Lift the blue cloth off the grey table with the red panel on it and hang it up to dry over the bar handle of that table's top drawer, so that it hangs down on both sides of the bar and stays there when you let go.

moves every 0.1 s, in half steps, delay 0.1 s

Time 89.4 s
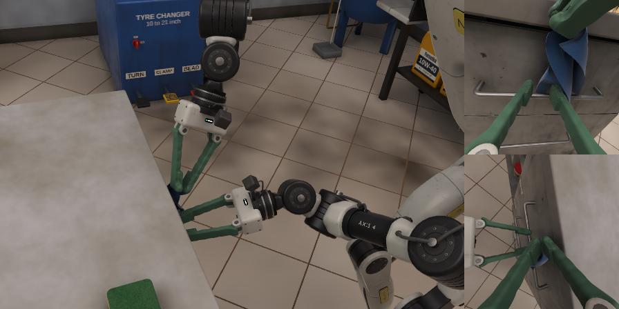C539 R489660417475584452417456466002e515571525 L489686416405523478478500598032e605646375

R500480500503500493500 L501498498500500500488
R498470499505500491500 L499496497
R498466499505500491500 L499496497500500500496
R499466497504500491500
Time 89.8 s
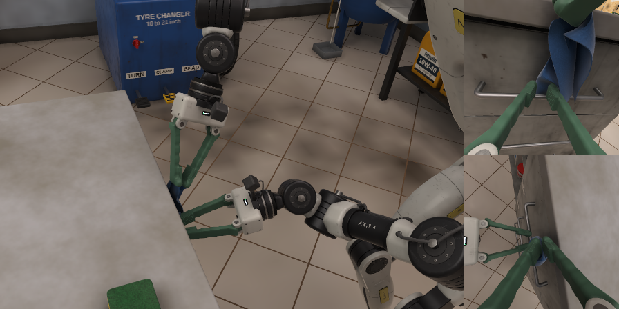C539 R489654417480587455415462464002e515567523 L489685415405523478478500598016e605646374

R501470498504500491500 L501498498
R500478500503500493500 L499498497
R500484500502500494500
L498498499
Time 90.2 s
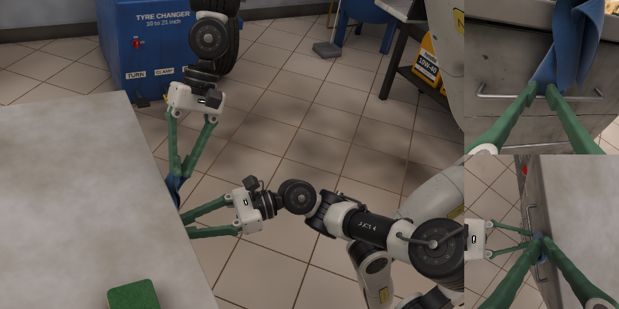C539 R489649417485589456413467464002e515563521 L488685415405523478478500598016e605646374

hold
hold
hold
hold
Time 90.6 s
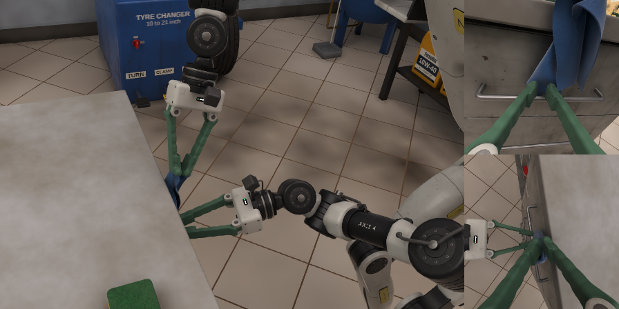C539 R489649417485589456413467464002e515563521 L488685415405523478478500598016e604646374

hold
hold
hold
hold
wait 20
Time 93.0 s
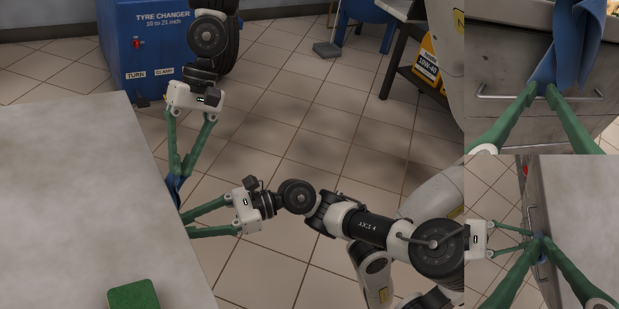C539 R489649417485589456413467464002e515563521 L488685415405523478478500598016e604646374

hold
hold
hold
hold
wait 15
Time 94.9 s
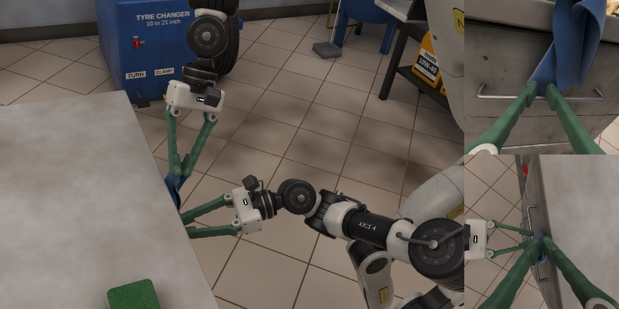C539 R489649417485589456413467464002e515563521 L488685415405523478478500598016e604646374

hold
hold
hold
hold
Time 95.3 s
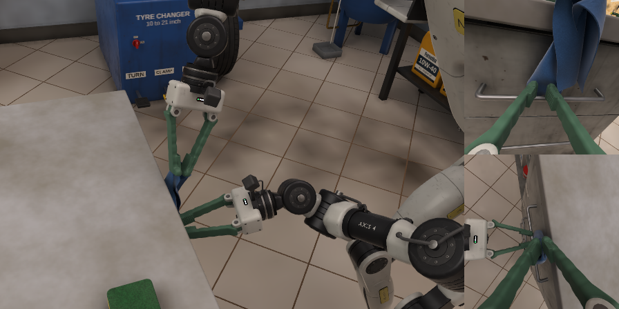C539 R489649417485589456413467464002e515563521 L488685415405523478478500598016e604646374

hold
hold
hold
hold
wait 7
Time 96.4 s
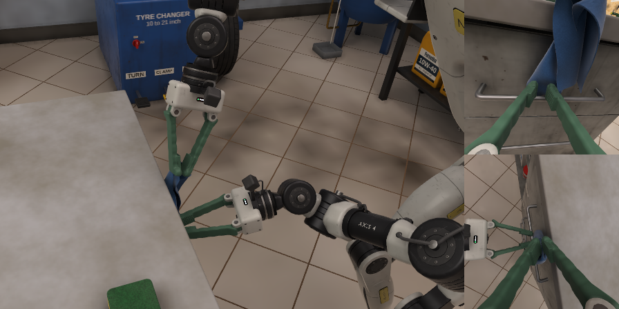C539 R489649417485589456413467464002e515563521 L488685415405523478478500598016e604646374

hold
hold
hold
hold
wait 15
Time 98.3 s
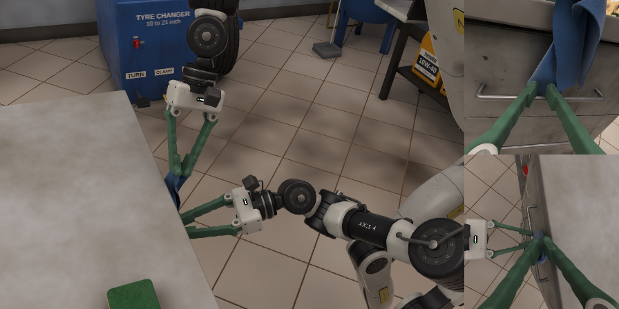C539 R489649417485589456413467464002e515563521 L488685415405523478478500598016e604646374

hold
R500506500499500502500e500498500 L507502503500504500500
R500510500499500504500e500500500 L517502506500508500500
R500512500499500504500 L528494511
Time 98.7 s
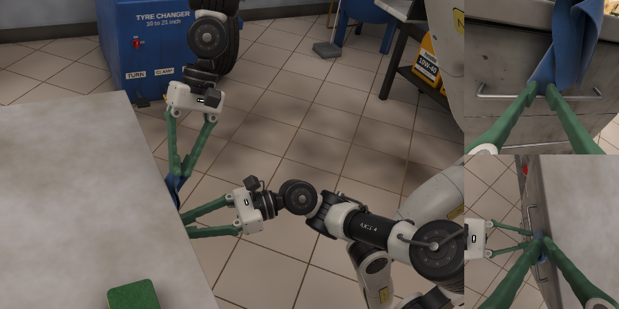C539 R489650417484588456413466464002e515563521 L490685415404523481481500598016e605647371

R502512501499500504500 L533480515
R501510503 L527466519
L514456514
R500500500 L488460504
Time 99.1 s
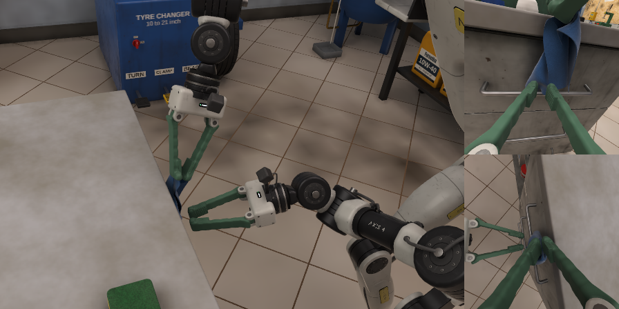C539 R489652417482588456414464464002e515564522 L495679419404523482482500598016e605646369

L466472493
L457486490
R500502500 L461496491
R500504500499500502500 L471504493
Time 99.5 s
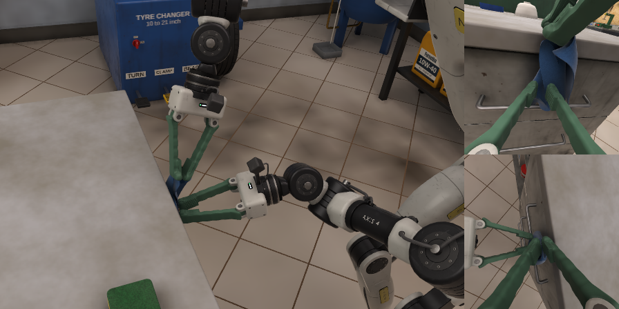C539 R489652417482588456414465464002e515564522 L488675417404523481481500598016e602644370

R500510500498500506500 L482512495
R500518500497500507500 L491522496
R500526500497500507500 L496530499
R500532500496500509500 L500532500
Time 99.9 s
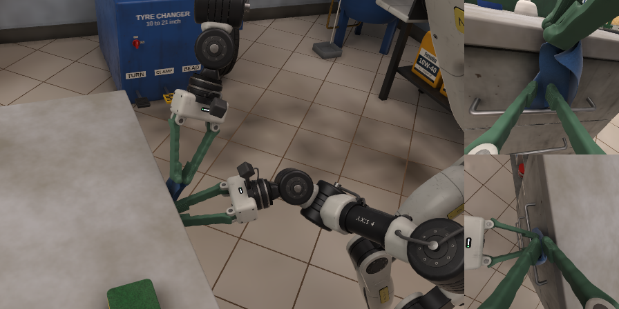C539 R489655417479586454415460465002e515567523 L485679416404522482481500598016e603644372

R502532501496500509500 L500532500
R502528501495500509500 L501528503
R498522499495500509500 L502524501
R500514500 L502514501
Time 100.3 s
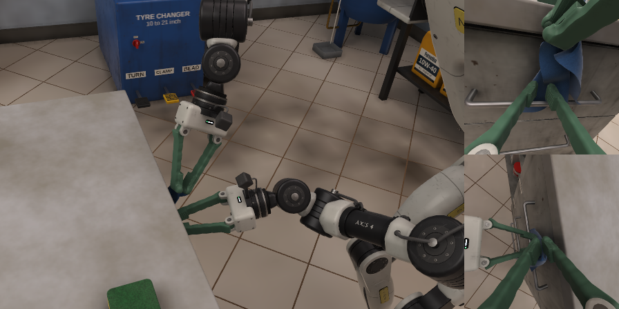C539 R489661417473583451418454466002e516572525 L485685417404522482481500598016e604645374

R500504500
R500500500
hold
hold
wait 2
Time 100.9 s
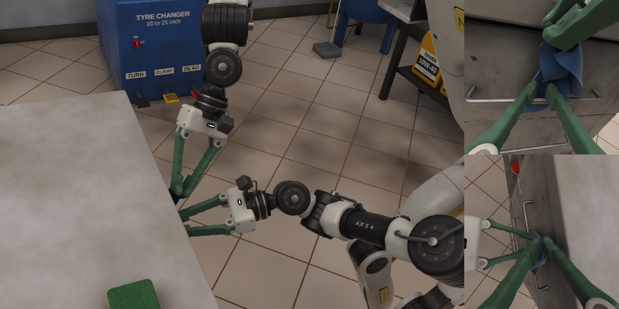C539 R489662417473583451418453466002e516573525 L485686416404523482481500598016e604645375

hold
hold
hold
hold
